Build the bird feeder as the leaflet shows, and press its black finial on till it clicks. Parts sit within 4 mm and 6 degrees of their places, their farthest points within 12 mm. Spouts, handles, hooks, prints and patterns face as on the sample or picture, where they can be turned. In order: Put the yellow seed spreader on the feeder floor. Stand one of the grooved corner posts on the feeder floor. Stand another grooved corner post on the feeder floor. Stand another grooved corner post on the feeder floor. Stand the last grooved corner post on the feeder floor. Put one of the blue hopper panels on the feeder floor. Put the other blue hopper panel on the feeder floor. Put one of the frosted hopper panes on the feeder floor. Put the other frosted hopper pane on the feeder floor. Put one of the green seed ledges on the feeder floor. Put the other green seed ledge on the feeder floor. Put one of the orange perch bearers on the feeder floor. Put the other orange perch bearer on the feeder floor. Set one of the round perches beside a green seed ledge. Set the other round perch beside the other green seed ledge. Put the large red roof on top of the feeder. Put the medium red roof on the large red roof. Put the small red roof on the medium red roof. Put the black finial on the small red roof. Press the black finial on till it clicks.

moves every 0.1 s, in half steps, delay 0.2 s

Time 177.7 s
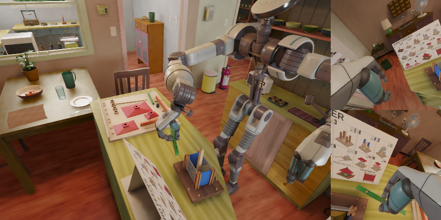C535 R511658415525597504404526488008t520525656i529552643m508555642e526601529 L602616337500600500577500563015t521467653i523417655m508446593e731581389

R536516407499476502500e554482421
R534544421497480500500e556510432
R521578451497488500500e544536458
R507596478e527548480
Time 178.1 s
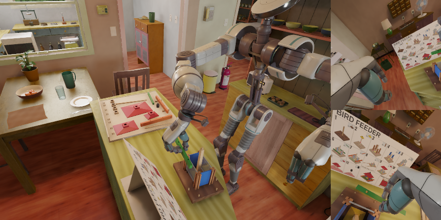C535 R519659395524597510408526471008t520525656i529552643m508555642e539598512 L602616338500600500577500563015t521467653i523417655m508446593e731581389

R498604496497500500500e518554493
R498596503e514550498
R498570503e512536501
R500548503e508524499
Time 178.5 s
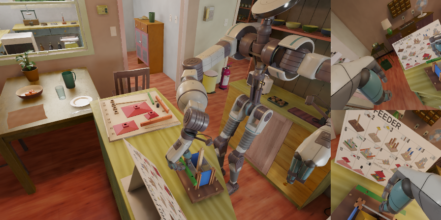C535 R521681390524597510409526467008t520525656i529552643m508555642e544608508 L602616338500600500577500563015t521467653i523417655m508446593e731581389

R502526501e503514500
hold
hold
hold
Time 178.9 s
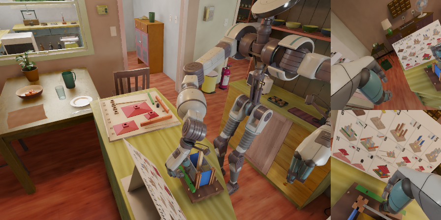C535 R521688390524597510409525467008t520525656i529552643m508555642e546611508 L602616337500600500577500563015t521467653i523417655m508446593e731581389

hold
hold
R498502499502500497500
R498502499502502494500
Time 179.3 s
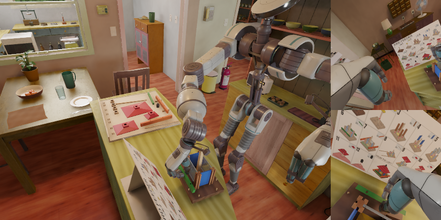C535 R521688391523597510409525467008t520525656i529552643m508555642e545611508 L602616338500600500577500563015t521467653i523417655m508446593e731581389

R500502497502502494500
R497502498502502494500
R498502499502502494500
R497504500502502494500
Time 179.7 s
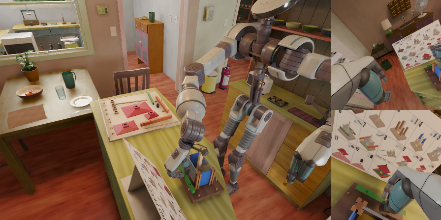C535 R521688390528595511410530468008t520525656i529552643m508555642e548611506 L602616338500600500577500563015t521467653i523417655m508446593e731581389

R497502500505500494500
R496502499505500494500
R498502499502502494500
R497504500502502494500
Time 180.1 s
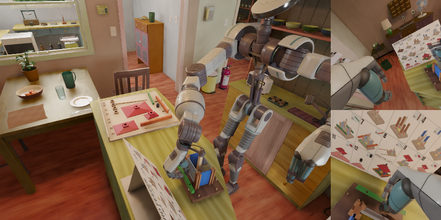C535 R520688390533593513411535470008t520525656i529552643m508555642e551611503 L602616338500600500577500563015t521467653i523417655m508446593e731581389

R498506499504502495500
R498508499502502497500
R500512500
R498512499
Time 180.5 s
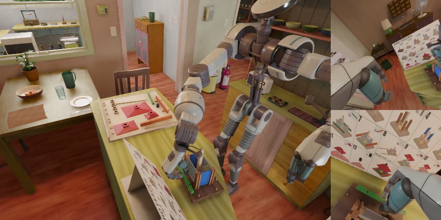C535 R520689390537592514412539472008t520525656i529552643m508555642e554611500 L602616338500600500577500563015t521467653i523417655m508446593e731581389

R500512500
R500510500
R500512500
R500512500
